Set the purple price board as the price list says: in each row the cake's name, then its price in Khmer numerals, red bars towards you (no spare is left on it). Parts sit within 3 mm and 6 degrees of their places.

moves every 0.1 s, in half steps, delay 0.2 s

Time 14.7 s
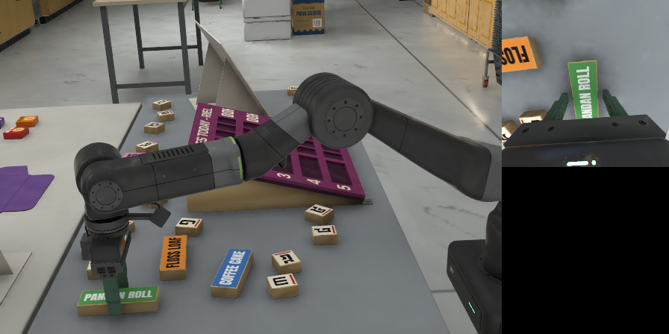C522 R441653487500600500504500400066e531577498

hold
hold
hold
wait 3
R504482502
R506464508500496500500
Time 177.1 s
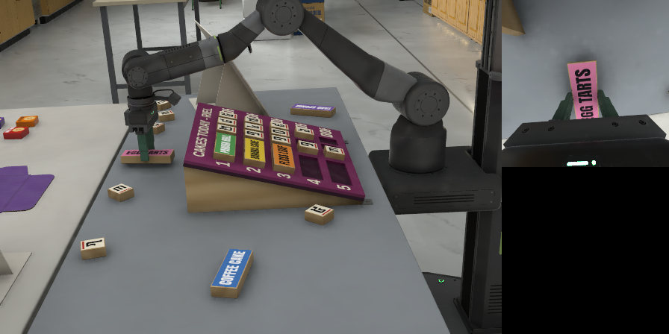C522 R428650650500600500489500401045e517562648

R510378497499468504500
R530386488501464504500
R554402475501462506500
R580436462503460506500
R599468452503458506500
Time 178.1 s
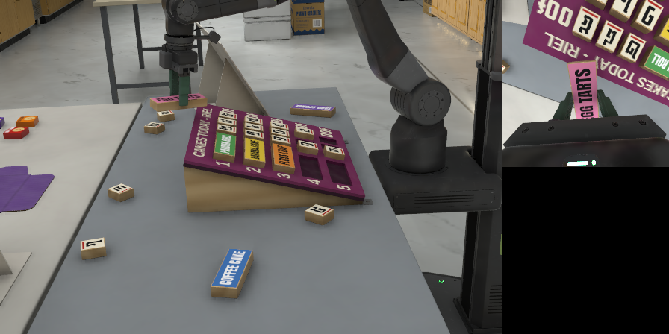C522 R456613636489599499552505415045e551531646

R612516448507452507500
R612516446507452507500
R612514446507454507500
R610514448507456507500
R610516448507458505500
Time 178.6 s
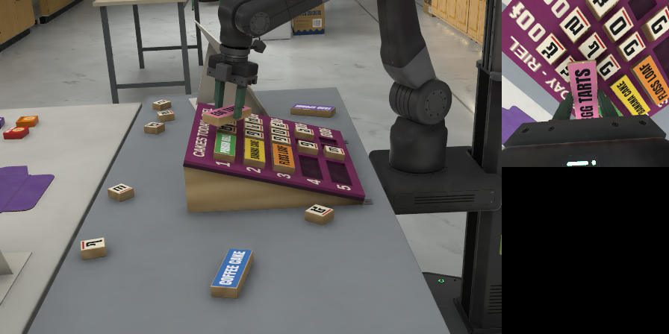C522 R486618622482598500583515447045e576521647

R612516446507460505500
R612516446507462505500
R610522448507468505500
R601530448506472503500
R572538461504480501500
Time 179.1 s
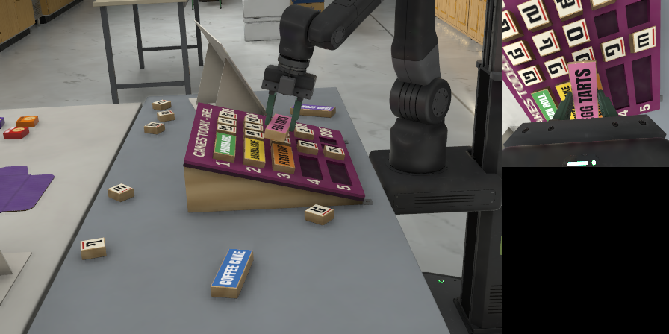C522 R516622607476597499596523484045e595517652

R539542477502488500500
R511538489500494500500
R499528496
R496514501
hold
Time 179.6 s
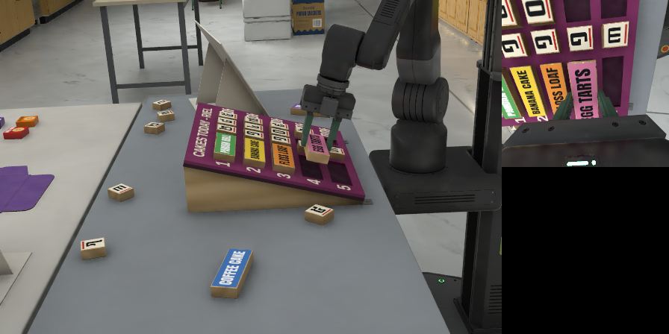C522 R532632599474597499597526501045e597517650

R500498502
hold
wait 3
R498500502
hold
hold
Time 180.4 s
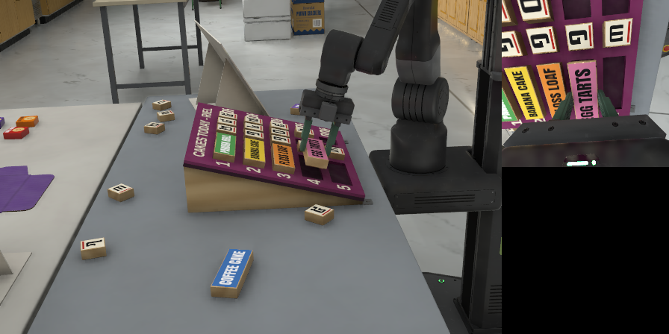C522 R531634599474597499597526501045e596517649

hold
R498510500502500500500
R496522498
R494526497
R494520501
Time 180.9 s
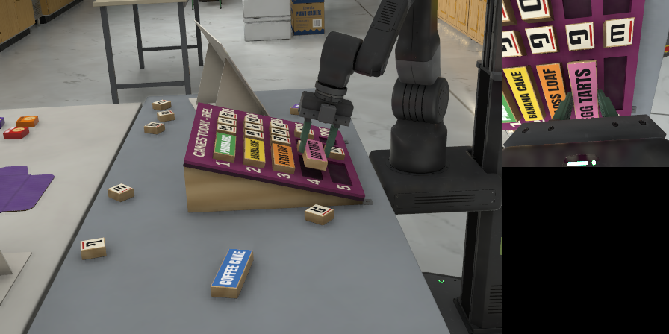C522 R531636599474597500597526501045e595518648

R496516501
R498512502
R498510502
R498508502
hold
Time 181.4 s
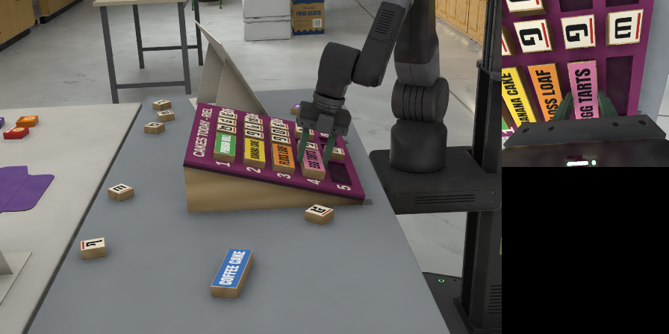C522 R529640598474597499597526501045e592519643

hold
R500492500
R504480501502502500500
R506474501
R508476503
R506482501
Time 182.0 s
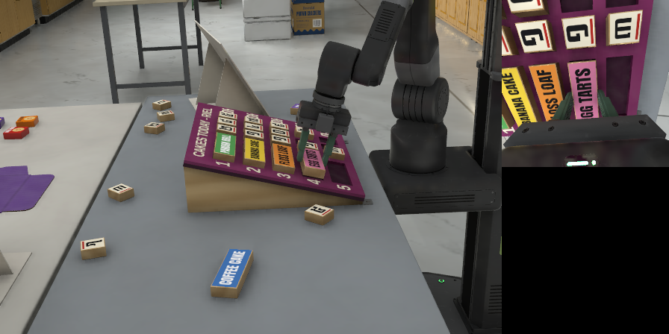C522 R530639598474597500597526500045e593518644

R504488501
hold
R500496502
hold
hold
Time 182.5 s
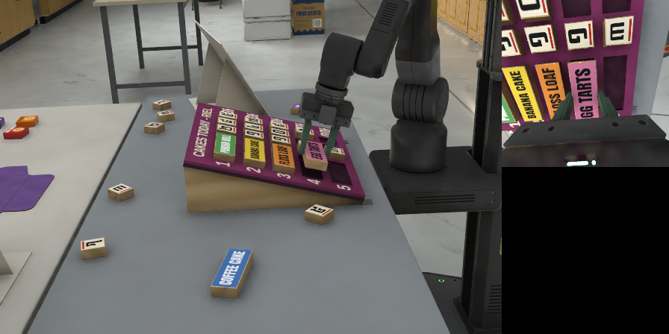C522 R531635598474597500597526500045e595518647

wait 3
R498508502504500499500
R496516501506500499500
R496520501
R496518501
R496516501
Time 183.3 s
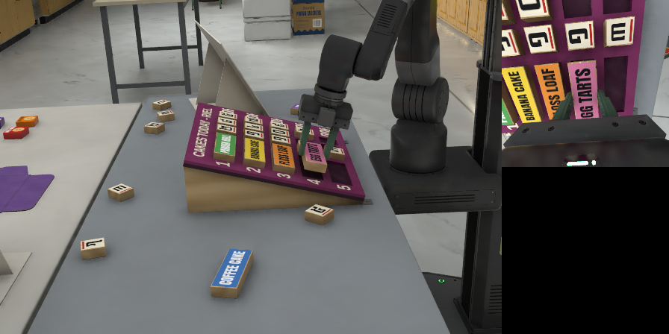C522 R530637598475597503597525501045e593518645

R496512501
R498510502
R500506502
R500502502
hold
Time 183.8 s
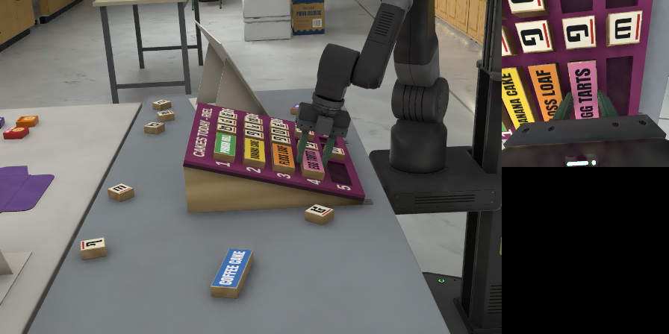C522 R529641598475597503597525501045e591519641

hold
R500500502500500500511
hold
hold
hold
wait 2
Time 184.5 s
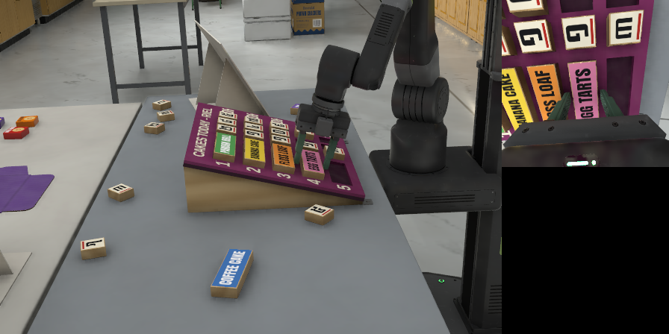C522 R529641598475597503597525501056e591519641

R506484501
R510466503498504500500
R513454524494518499500
R516456550490538499500
R516468581486560500500
R511484600482576500510
R509496600480582497500
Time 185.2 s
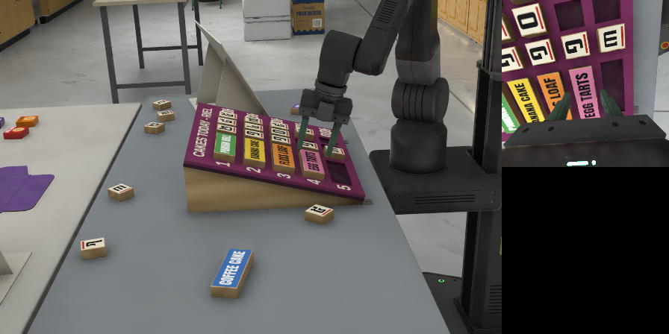C522 R532633603475597503596525486056e597517651

R508500594480584497500
R507502588482584498500
R505502583482584498500
R506502579484586498500
R506502577484586498500
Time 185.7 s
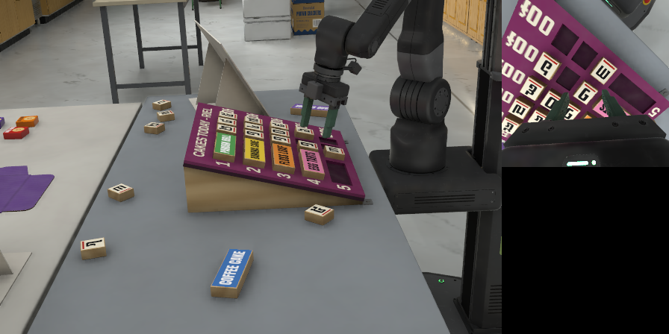C522 R534631629479598502560515422066e607516665

R507504573484584498500
R505502571486584498500
R503502571486584496500
R503502569486586496500
R503502569488586496500
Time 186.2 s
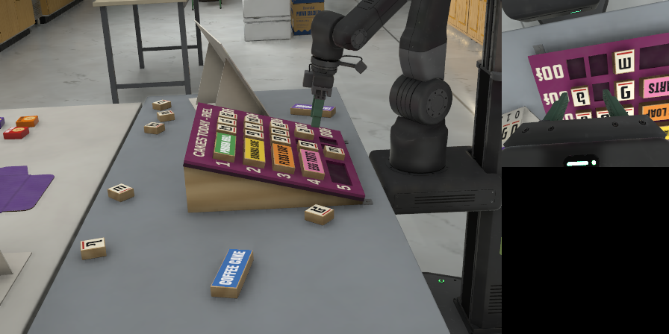C522 R536632649483598502487499401066e615517668

R505502569488586496500
R505502569490584497500
R503502567490584497500
R503502567490586497500
R503502569492586497500
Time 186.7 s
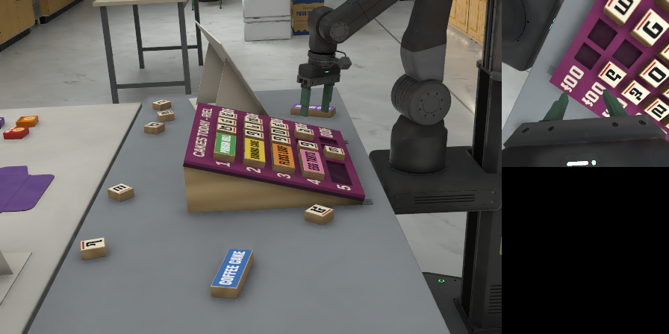C522 R537633667487599501420490441066e616517664

R505502569492586497500
R505502569492586497500
R503502571494586497500
R503502573495586495500
R504502575495586495500
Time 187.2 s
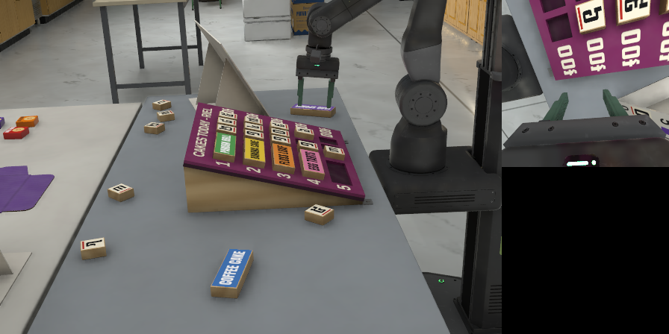C522 R538633685491600500402491517066e611517661

R506504575495586495500
R504502579497586496500
R504502581497586496500
R505504585499584496500
R506506592499584496500
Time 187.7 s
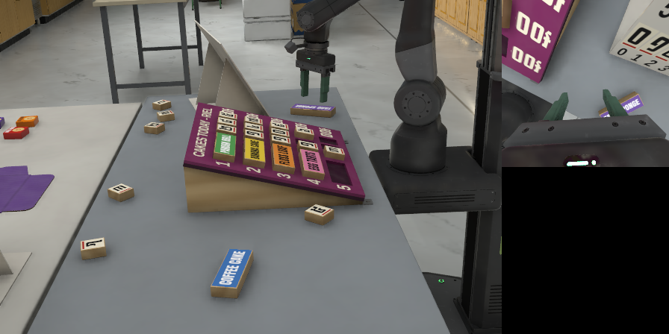C522 R540634705495600500444497583066e600516663

R507510602499586494500
R507516604499584494500
R505528585501566496500
R505538559502546496500
R502536531502524498500
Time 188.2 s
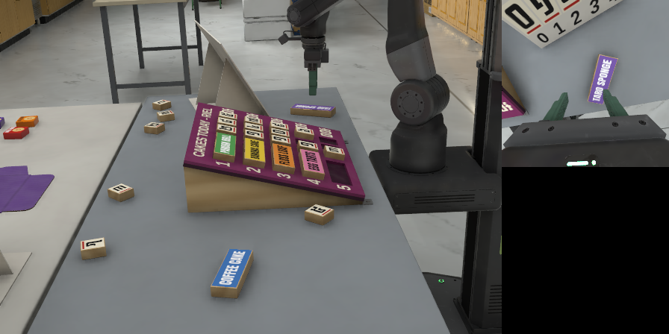C522 R541636730499600499519501598066e587518675

R501526510502510500500
R500514500
hold
hold
hold
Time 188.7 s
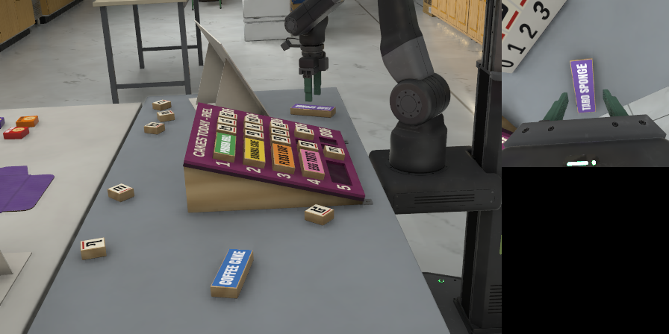C522 R542643738500600500541500591066e580521683

hold
hold
R502498496
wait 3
R501516496
R501532496500498500500
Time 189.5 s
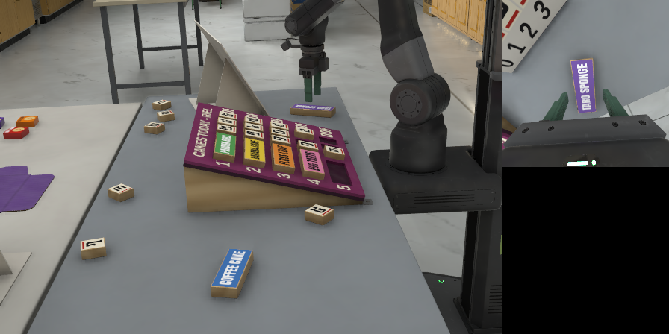C522 R542643738500600500541500591066e580521683

R499540496
R500536498
R500528498
R502516498
R500506498
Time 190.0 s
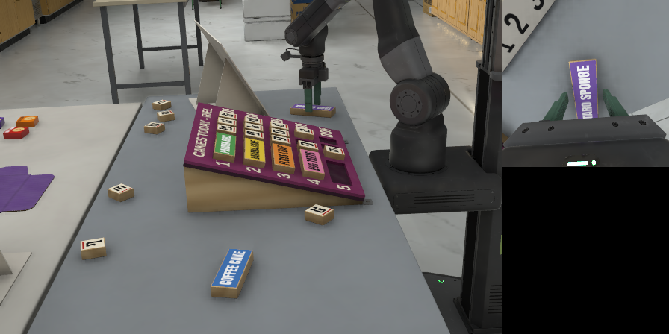C522 R542652738500600500540500592066e576523687

hold
hold
R502498498500500500468
hold
hold
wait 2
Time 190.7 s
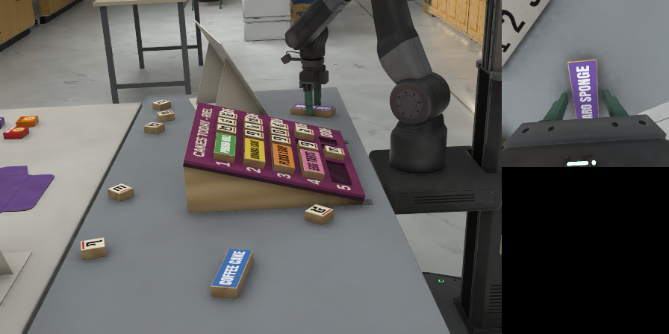C522 R542653738500600500540500592066e574524688

hold
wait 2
R500482498500498500500
R499462496500492500500
R498432486502470502500
R496412469502446502500
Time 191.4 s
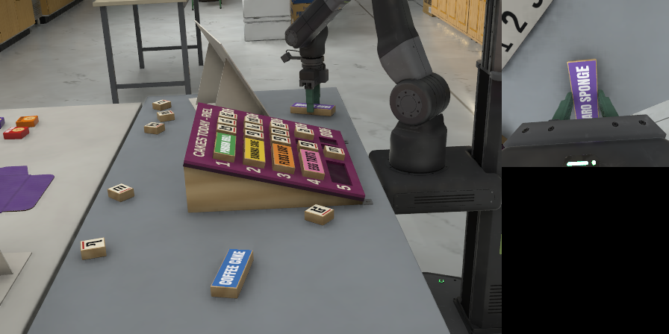C522 R542651738500600500539500592045e575523687

R491416442501428504500
R486436420499418504500
R483460409501416504500
R486480407502416502500
R485494411501414504500
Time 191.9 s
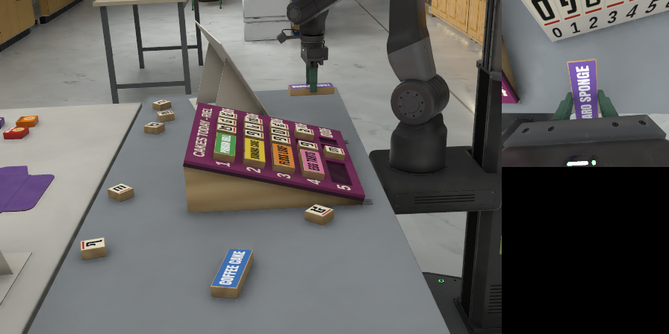C522 R539632724497600500481499598045e590518672

R485498413501414504500
R486500418503414504500
R488500420505416505500
R488500422505416505500
R486500424505414505500
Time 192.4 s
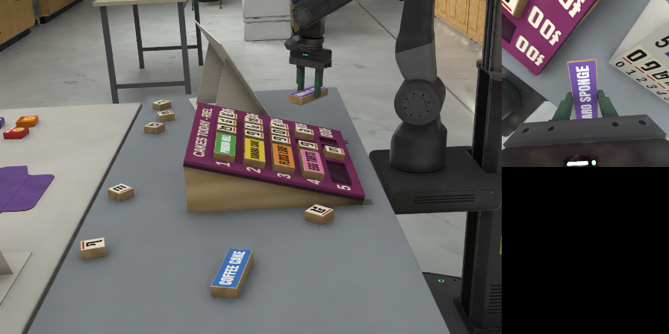C522 R536631701493600501417494556045e602516663

R487500426506414503500
R489500426508416503500
R493500427507416505500
R495500427507414505500
R497500427508414503500
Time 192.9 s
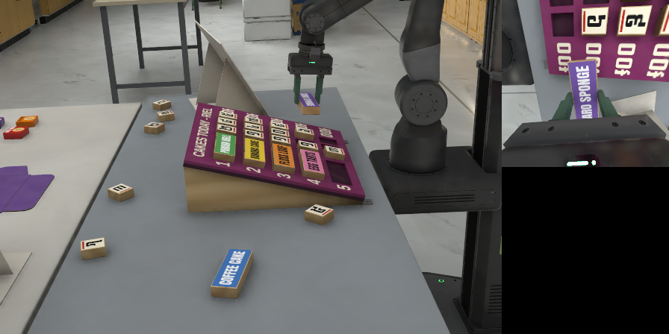C522 R533631681490599501402490480045e610516662

R499500427510416503500
R501500428511416505500
R505500426512414504500
R509500427512414504500
R511500427512416504500
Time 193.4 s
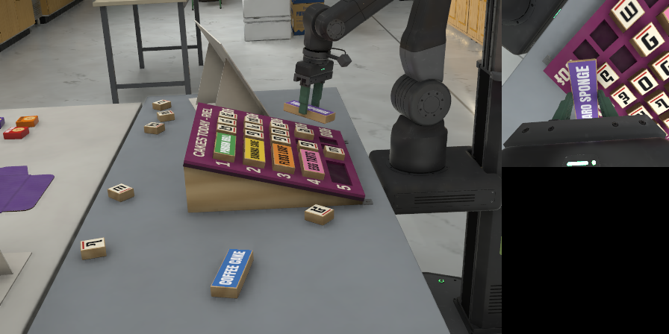C522 R533630662485599501446493416045e615517665

R514500425512416504500
R516500423514416504500
R518500424516416504500
R520500422516416504500
R521500418516416502500
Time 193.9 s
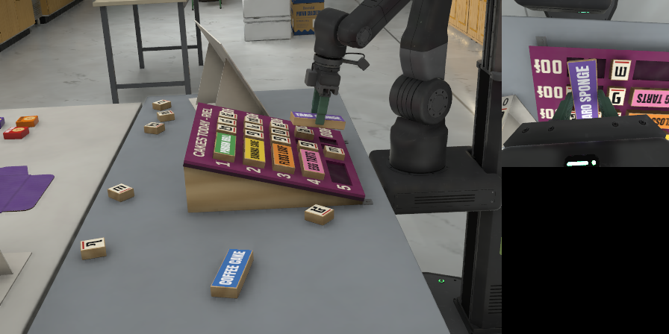C522 R537630642481598501521505402045e616517670

R521500414516416502500
R522502408518416502500
R525502402518416502500
R526508394518418502500
R524516392518422504500
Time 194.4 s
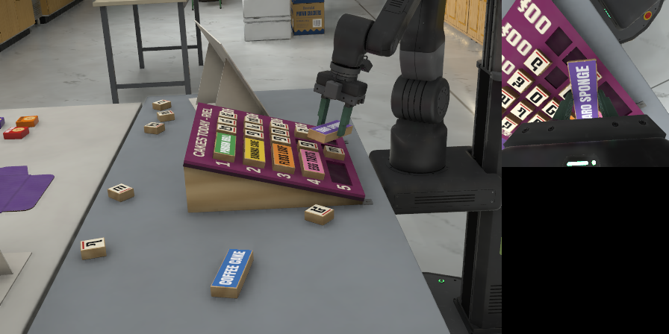C522 R543630619477597501583520447045e610517670

R515528413514440504500
R505536446508460501500
R497534475504480499500
R495526493
R496514499
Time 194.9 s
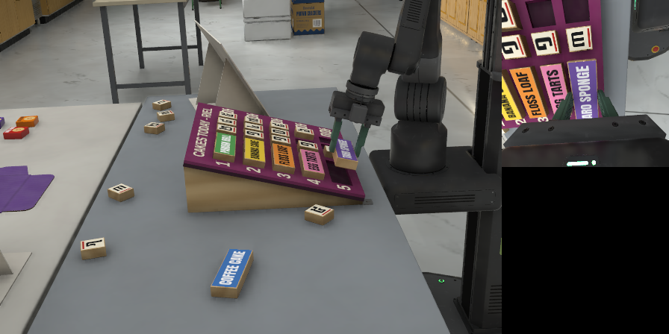C522 R547636598475597500597525500045e601517654

hold
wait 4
R499500504
hold
hold
hold
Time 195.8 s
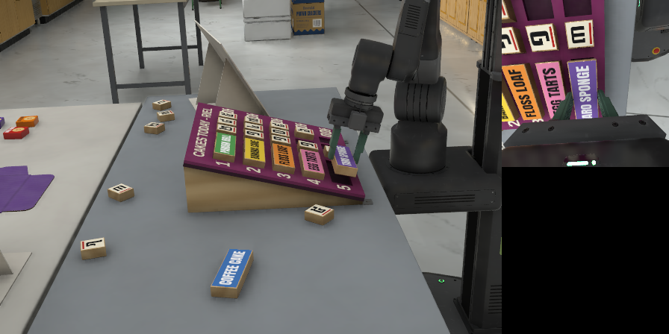C522 R547639598475597501597525501045e599517650

R498506502498500502500
R496516501
R494520501
R494518501
R494516501
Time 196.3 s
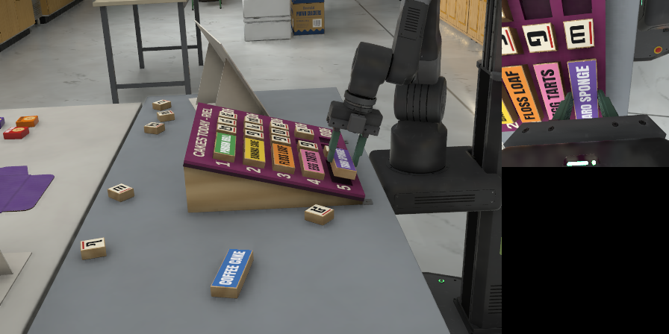C522 R546641598474597500597526501045e599517649

R496514501
R498510500
R498506502
hold
hold
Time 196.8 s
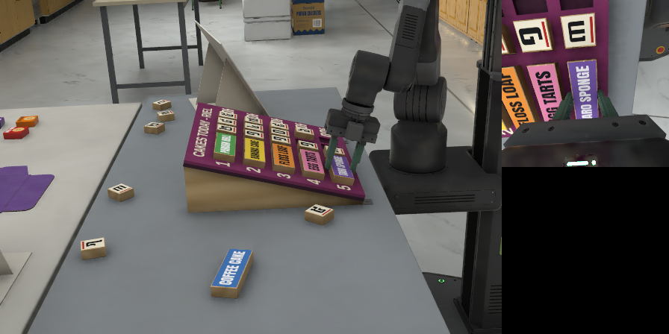C522 R545645598474597500597526501045e597518644

hold
R500500500500500500511
hold
hold
hold
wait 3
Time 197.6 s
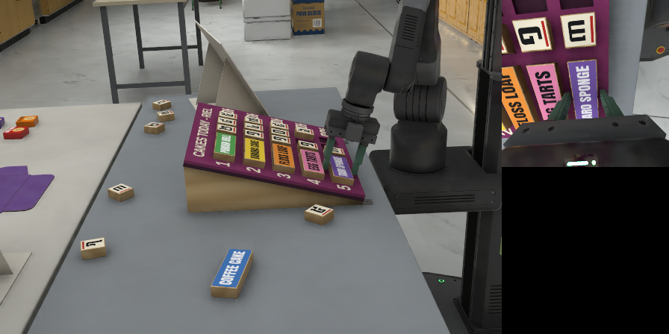C522 R545646598474597500597526501056e596518644

hold
R502490502
R506480503
R510468501
R510464501
R506476503
R502492502
hold
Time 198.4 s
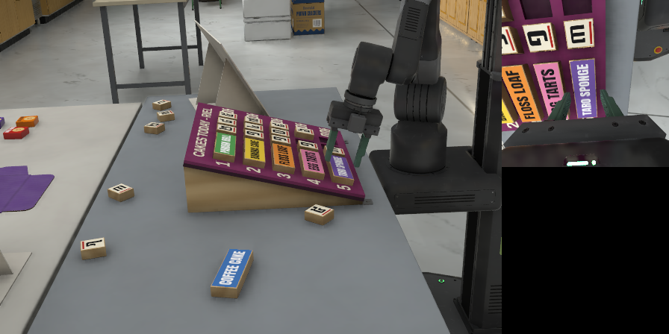C522 R547640598474597500597526501056e599517650

hold
hold
R500494502e500494500
R500484502e500484500
R500472500e500470500
